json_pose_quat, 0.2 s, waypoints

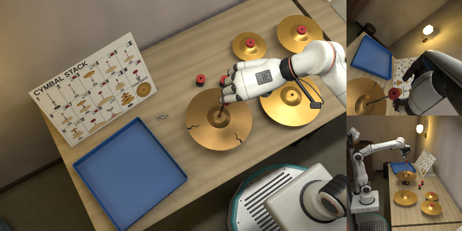R 509 185 352, 32 11 -94, 26 95 20, 34, tips 21 28 177, 21 105 178, 8 62 106, -14 57 93, -30 55 85. Camera 253 585 1335, 29 -20 -94, -55 -83 0
{"arm": {"position": [0.509, 0.185, 0.352], "rotation": [0.151, 0.143, 0.975, 0.080], "gripper": 0.034, "thumb": [0.021, 0.028, 0.177], "index": [0.021, 0.105, 0.178], "middle": [0.008, 0.062, 0.106], "ring": [-0.014, 0.057, 0.093], "little": [-0.030, 0.055, 0.085]}}

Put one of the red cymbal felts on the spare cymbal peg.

{"arm": {"position": [0.513, 0.187, 0.339], "rotation": [0.150, 0.144, 0.975, 0.081], "little": [-0.030, 0.055, 0.084]}}
